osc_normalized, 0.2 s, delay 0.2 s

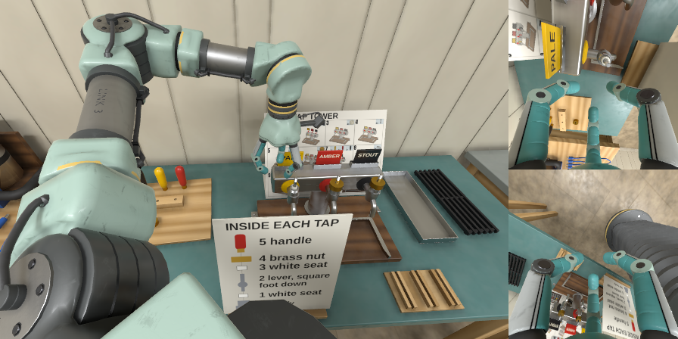R 396 -259 370, 0 0 -100, -79 62 0, 35, tips 0 -25 147, 22 13 147, -22 13 146. L 445 339 270, 0 0 -100, -2 -100 0, 47, tips 0 31 147, 27 -16 147, -27 -16 147. Base. Head 45 42. Camera 85 59 669, 52 53 -67, 71 -71 0

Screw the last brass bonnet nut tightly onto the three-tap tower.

[0.000, 0.002, 0.001, 0.000, 0.000, 0.000, 0.50, 0.000, 0.000, 0.000, 0.000, 0.000, 0.000, 0.000, 0.000, 0.000, -0.187, 0.204, -0.087, 0.009, 0.005, 0.284, 0.34, 0.000, 0.000, 0.000, 0.000, 0.000, 0.000, 0.000, 0.000, 0.000, 0.000, 0.000, 0.000, 0.000, 0.000]
